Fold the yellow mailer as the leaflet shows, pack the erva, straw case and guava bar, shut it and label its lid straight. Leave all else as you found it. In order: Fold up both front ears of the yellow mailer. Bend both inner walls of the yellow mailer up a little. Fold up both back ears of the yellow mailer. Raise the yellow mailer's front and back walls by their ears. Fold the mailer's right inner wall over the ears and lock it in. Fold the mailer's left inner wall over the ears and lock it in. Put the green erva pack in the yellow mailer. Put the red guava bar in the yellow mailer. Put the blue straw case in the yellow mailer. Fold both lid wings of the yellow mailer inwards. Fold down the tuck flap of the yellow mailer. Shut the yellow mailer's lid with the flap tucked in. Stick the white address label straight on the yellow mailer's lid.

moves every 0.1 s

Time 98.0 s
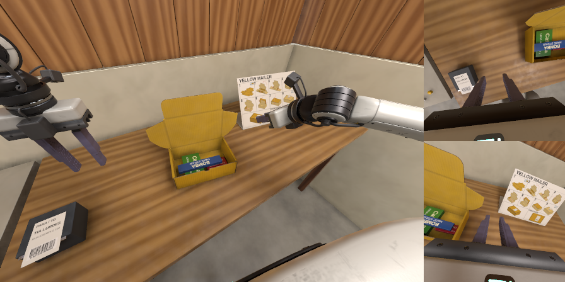C543 R549579368479562576590482539027e630541281 L419580307500600500594500535049e386512239 E481543

L502499500 B500500464
B500500476
hold
R498500500 L498500500
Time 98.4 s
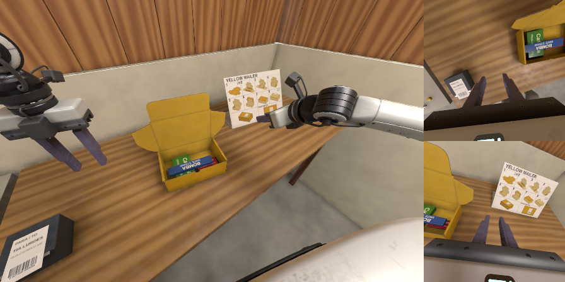C543 R549579368479562576590482540027e630541281 L419579307500600500594500535049e386512240 E481543

L499500499
hold
hold
hold
hold
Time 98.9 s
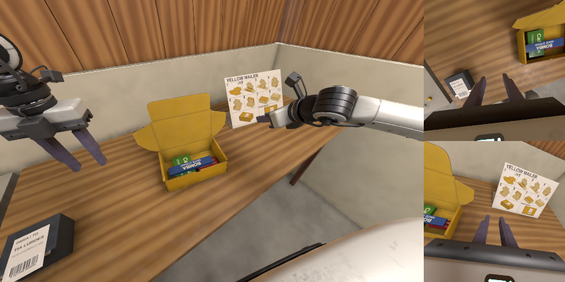C543 R549579368479562576590482539027e630541281 L419579307500600500594500535049e385512240 E481543

R498500500496503505500 L501497504501491499500
R495499501490508511500 L502495509503481498500
R490497505486512516500 L503493518504473496500
R484495508483514518500 L504491526504468495497
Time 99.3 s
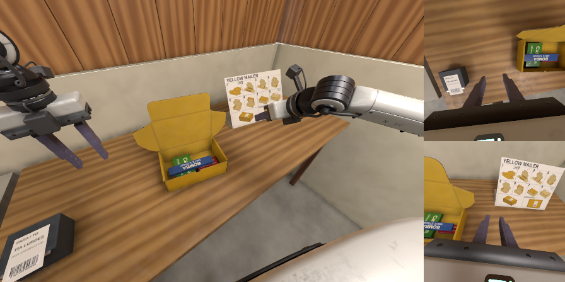C543 R547579369477568570595500531027e627542285 L420577311503600504582495557049e386512241 E481543

R480494511481516519500 L505491532504467494500
R477492512481518518503 L506491535504467493500e513494514
R476491512481519516500 L507491536503466493500
R476491513480519515500 L508491538503466492500
